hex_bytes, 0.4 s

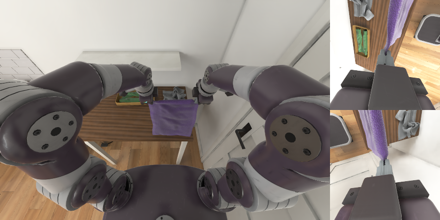R 160 435 398, -1 93 37, -1 -37 93, 3. L -73 439 401, 3 93 36, 0 36 -93, 5. Base. Head 0 52. Camera 845, 0 79 61, 100 0 0

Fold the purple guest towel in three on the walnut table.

8066AD792800800800FBC80695879380A824810F9B800800800800800
